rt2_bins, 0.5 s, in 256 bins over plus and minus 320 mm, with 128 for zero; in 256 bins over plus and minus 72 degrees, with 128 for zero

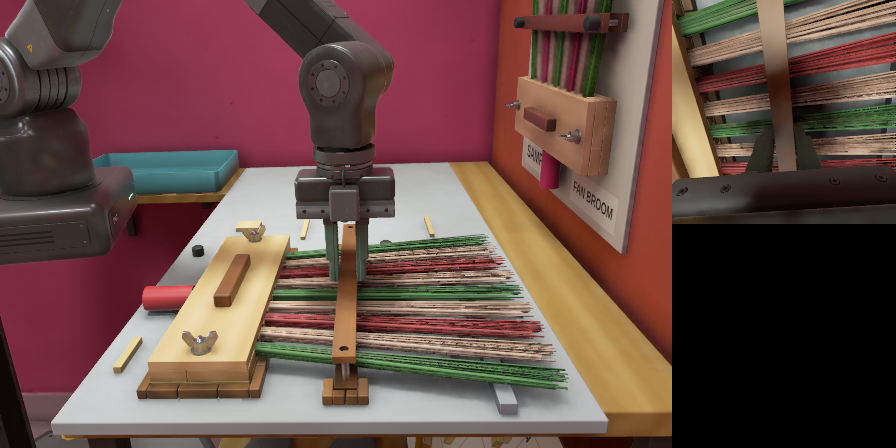R 504 -361 67, 0 0 -100, 98 -20 0, 21. Base. Camera 406 -969 349, 13 93 -34, 99 -15 -4

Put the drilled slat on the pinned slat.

0 128 128 123 128 128 128 255 128 128 128
